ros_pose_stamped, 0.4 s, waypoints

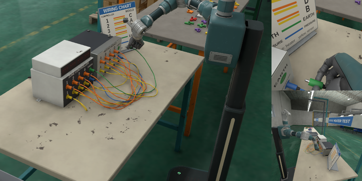R 561 -309 972, 43 5 -90, -27 -95 -18, 2, tips 18 34 106, 19 57 108, 6 45 63, -10 43 56, -22 42 51. Base. Camera 107 1688 1948, 16 -83 -53, -97 -24 7
pose: {position: {x: 0.5614, y: -0.3087, z: 0.9716}, orientation: {x: -0.963, y: 0.154, z: -0.214, w: 0.059}}
gripper: {position: 0.0018}
thumb: {thumb_x: 0.0178, thumb_y: 0.0343, thumb_z: 0.1057}
index: {index_x: 0.0189, index_y: 0.0574, index_z: 0.1078}
middle: {middle_x: 0.0062, middle_y: 0.0448, middle_z: 0.0627}
ring: {ring_x: -0.0101, ring_y: 0.0427, ring_z: 0.0557}
little: {little_x: -0.0219, little_y: 0.0421, little_z: 0.0507}
base: {forward: 0.0000, left: 0.0000, turn_left: 0.000}

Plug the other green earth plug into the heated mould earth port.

pose: {position: {x: 0.5831, y: -0.3082, z: 0.9550}, orientation: {x: -0.966, y: 0.128, z: -0.213, w: 0.072}}
gripper: {position: 0.0002}
thumb: {thumb_x: 0.0192, thumb_y: 0.0464, thumb_z: 0.0997}
index: {index_x: 0.0212, index_y: 0.0448, index_z: 0.1002}
middle: {middle_x: 0.0062, middle_y: 0.0446, middle_z: 0.0629}
ring: {ring_x: -0.0102, ring_y: 0.0429, ring_z: 0.0554}
little: {little_x: -0.0214, little_y: 0.0420, little_z: 0.0510}
